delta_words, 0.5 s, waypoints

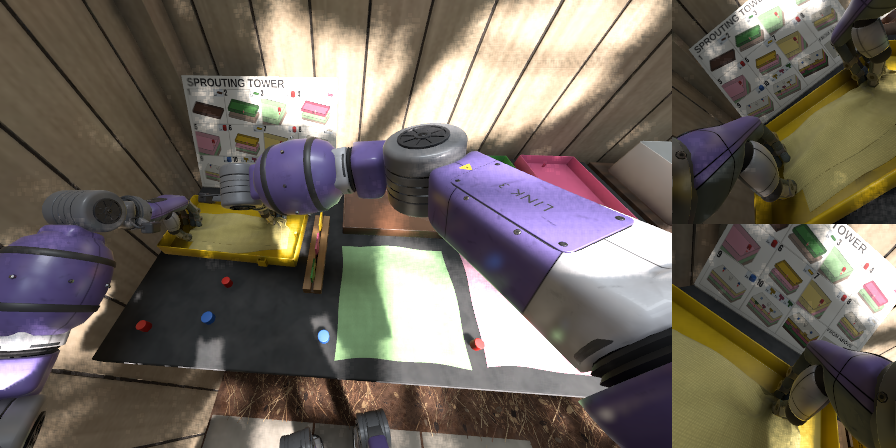R -166 455 395, 0 100 0, 11 0 99, 2, tips 15 30 124, 21 45 124, 5 48 125, -12 47 122. L -369 454 350, 0 100 4, -11 4 -99, 26, tips 14 -26 125, 21 -68 125, 4 -67 125, -13 -67 122. Base. Camera 482, 0 78 63, 100 0 0

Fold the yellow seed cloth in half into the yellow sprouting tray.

R down 1 close 1t501510498i499495498m500498499r500500500 L down 4 tipaway 0 close 17t500491500i500509500m500509500r500511500 B500500500
